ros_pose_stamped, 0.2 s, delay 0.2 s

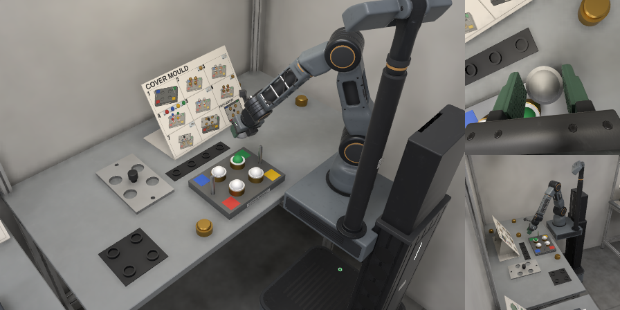R 453 122 1006, 53 -15 -83, -28 -96 -1, 48. Base. Camera -421 1027 1967, 54 -53 -65, -70 -72 1
pose: {position: {x: 0.4526, y: 0.1221, z: 1.0057}, orientation: {x: 0.948, y: -0.135, z: 0.286, w: 0.037}}
gripper: {position: 0.0481}
base: {forward: 0.0000, left: 0.0000, turn_left: 0.000}

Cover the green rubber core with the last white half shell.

pose: {position: {x: 0.4115, y: 0.1841, z: 0.9878}, orientation: {x: 0.948, y: -0.134, z: 0.285, w: 0.036}}
gripper: {position: 0.0441}
